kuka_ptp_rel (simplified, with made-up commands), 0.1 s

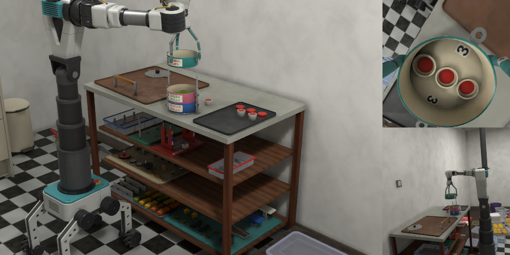R joints 91 76 -85 128 93 -94 51, 445 -356 259, 1 0 -100, 100 1 1, 150, tips 0 -81 200, 70 42 201, -70 41 200. Torso joints 428. Base. Camera -1514 -2126 995, 69 61 -39, 66 -75 0

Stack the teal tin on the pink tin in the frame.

PTP_REL {A1 -0.71, A2 0.96, A3 -0.26, A4 0.38, A5 -0.54, A6 0.66, A7 -0.82}
GRIP(135.2)
